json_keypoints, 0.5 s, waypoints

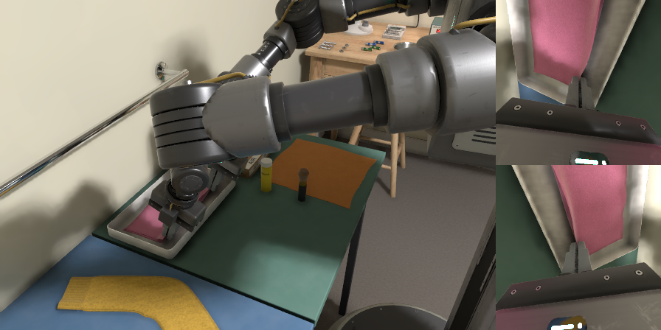R 594 -3 27, 36 -4 -93, 93 -11 36, 2. L 615 190 26, 36 -4 -93, -93 10 -36, 2. Base. Camera 198 786 685, 29 -77 -56, -94 -34 -1
{"right": {"points": [550.6, 1.0, 139.2, 583.1, -2.2, 23.2, 603.9, -4.6, 31.3]}, "left": {"points": [572.0, 194.8, 137.8, 604.4, 191.2, 21.7, 625.1, 189.0, 29.7]}, "base": [0.0, 0.0, 0.000]}

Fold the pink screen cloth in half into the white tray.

{"right": {"points": [548.1, 1.5, 136.5, 578.4, -1.5, 19.7, 602.3, -4.2, 28.8]}, "left": {"points": [570.7, 194.9, 135.4, 602.7, 191.6, 19.4, 621.3, 189.7, 26.3]}, "base": [-0.1, 0.0, 0.000]}
